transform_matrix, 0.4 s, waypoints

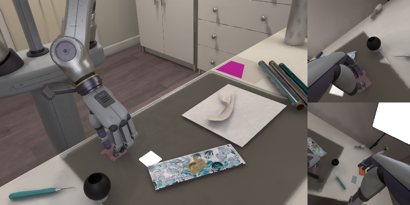R 564 -186 264, 0 0 -100, 99 -12 0, 106, tips 16 -12 136, 28 115 137, 5 116 138, -18 116 134. L 626 11 23, 0 -1 -100, -96 -29 1, 19, tips 17 -32 137, 24 -67 138, 5 -68 137, -13 -68 134. Camera 1111 -147 474, -72 43 -55, 55 83 -8
right matrix: 0.122 0.993 0.000 0.564 0.993 -0.122 0.002 -0.186 0.002 0.000 -1.000 0.264; gripper: 0.106; thumb: 0.016 -0.012 0.136; index: 0.028 0.115 0.137; middle: 0.005 0.116 0.138; ring: -0.018 0.116 0.134
left matrix: 0.288 -0.957 -0.004 0.626 -0.957 -0.288 -0.011 0.011 0.010 0.007 -1.000 0.023; gripper: 0.019; thumb: 0.017 -0.032 0.137; index: 0.024 -0.067 0.138; middle: 0.005 -0.068 0.137; ring: -0.013 -0.068 0.134

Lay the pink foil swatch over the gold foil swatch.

right matrix: 0.122 0.993 -0.001 0.564 0.993 -0.122 0.002 -0.185 0.002 -0.001 -1.000 0.264
left matrix: 0.288 -0.958 -0.010 0.625 -0.958 -0.288 -0.009 0.011 0.006 0.012 -1.000 0.019; gripper: 0.005; thumb: 0.017 -0.039 0.137; index: 0.024 -0.058 0.138; middle: 0.005 -0.060 0.137; ring: -0.013 -0.060 0.134
